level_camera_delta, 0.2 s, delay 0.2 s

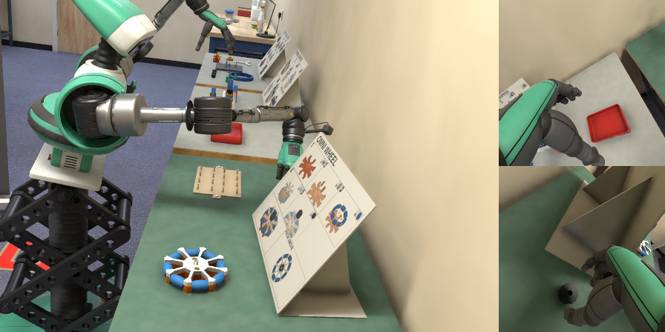R 202 603 1325, -2 100 1, 2 1 -100, 45, tips 15 6 124, 15 88 126, 6 44 74, -10 40 66, -21 39 60. L -84 315 1813, 0 100 0, -98 0 -18, 96, tips 15 12 123, 21 -106 124, 4 -106 125, -13 -107 122, -28 -104 102. Base. Camera 663, 5 38 92, 99 -13 0

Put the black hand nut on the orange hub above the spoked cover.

R503511498500503499499t499500500i500500500m500500499r500500500l500500500 L500500499 B500500500
